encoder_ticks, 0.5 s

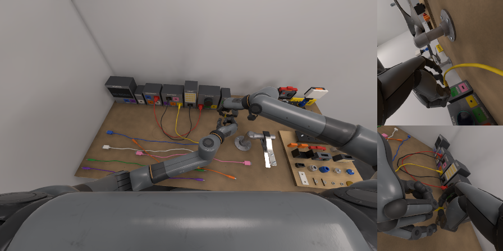R joints 27 73 -47 117 78 -39 -11, 519 -194 897, 1 7 -100, 59 81 6, 0, tips 16 35 107, 25 54 109, 6 45 64, -14 43 57. L joints 17 10 -68 89 -58 -30 0, 483 -188 914, 97 -5 -25, 4 100 -2, 22, tips 25 -24 124, 28 -90 125, 6 -35 76, -12 -33 68. Torso joints 702. Base. Head 0 58. Camera 119 -1 1442, 53 0 -85, 0 -100 0
2355,2879,1517,3385,2931,1604,1922,0,16,35,107,25,54,109,6,45,64,-14,43,57,2240,2161,1276,3061,1392,1701,2051,22,25,-24,124,28,-90,125,6,-35,76,-12,-33,68,702,0,0,2048,2047,2709

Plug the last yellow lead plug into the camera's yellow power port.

2355,2879,1517,3385,2932,1604,1921,0,20,45,102,24,43,102,6,45,64,-13,43,57,2243,2152,1283,3041,1371,1713,2068,22,25,-24,124,28,-90,125,6,-35,76,-13,-33,67,702,0,0,2048,2047,2709
